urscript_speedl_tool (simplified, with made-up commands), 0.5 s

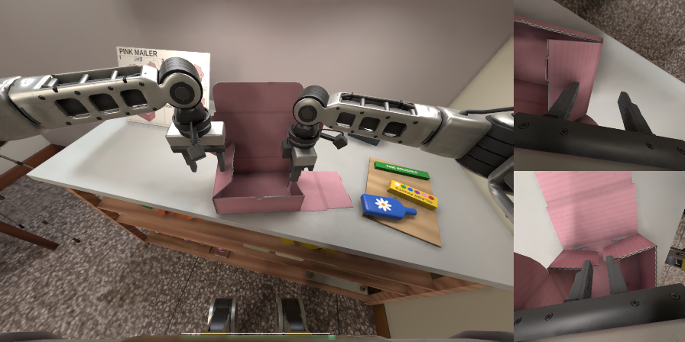R 107 377 323, 0 100 1, 4 1 -100, 22. L -126 322 301, -2 100 6, -100 -1 -4, 61. Base. Head 0 49. Camera 456, 0 75 66, 100 0 0

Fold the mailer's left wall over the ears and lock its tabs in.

right: speedl(in_tool([0.000, 0.000, 0.000, 0.00, 0.00, 0.00]), a=5)
right: rq_move(201)
left: speedl(in_tool([0.006, -0.046, 0.102, -0.02, -0.01, -0.01]), a=5)
left: rq_move(62)
set_base([0.000, 0.000, 0.000])
set_head([0.00, 0.00])
